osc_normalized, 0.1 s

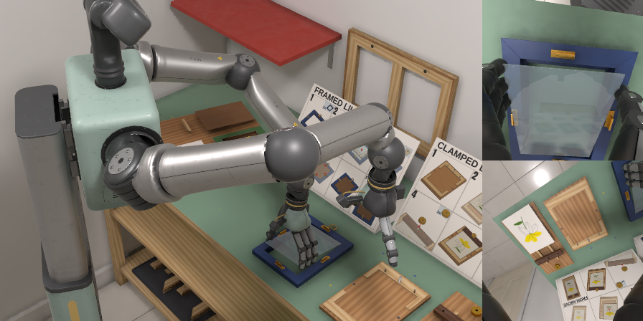R 580 -295 323, -1 1 -100, -2 100 1, 126, tips 0 -103 125, 23 101 129, 0 101 129, -23 101 129. L 473 -30 50, -14 -12 -98, -48 87 -4, 125, tips 0 72 144, 23 -70 145, 0 -70 145, -23 -71 145. Base. Camera -1 -1373 1443, 20 77 -61, 97 -25 -1

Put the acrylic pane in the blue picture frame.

[0.000, 0.000, 0.000, 0.000, 0.000, 0.000, -1.00, 0.000, 0.000, 0.000, 0.000, 0.000, 0.000, 0.000, 0.000, 0.000, 0.000, 0.000, 0.000, -0.003, 0.007, -0.003, 0.000, 0.000, 0.000, -0.74, 0.000, 0.000, 0.000, 0.000, 0.000, 0.000, 0.000, 0.000, 0.000, 0.000, 0.000, 0.000, 0.000, 0.000, 0.000]
